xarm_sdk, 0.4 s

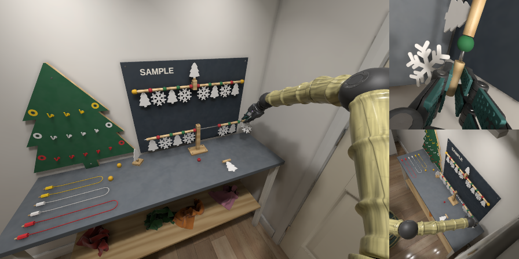R 1045 -471 183, 58 15 -80, 78 19 60, 15. Base. Head -6 30. Camera 140 -10 653, 86 -9 -50, -10 -99 0
arm.set_servo_cartesian([1045.4, -470.7, 183.2, 143.2, -0.3, 104.2])
arm.set_gripper_position(114)
base.move(0.0, 0.0, 0.0)
head.move(-6.0, 30.2)

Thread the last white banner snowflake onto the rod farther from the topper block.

arm.set_servo_cartesian([1042.2, -460.6, 182.8, 143.3, -0.3, 104.2])
arm.set_gripper_position(70)
base.move(-0.1, 0.0, 0.0)
head.move(-6.1, 30.2)
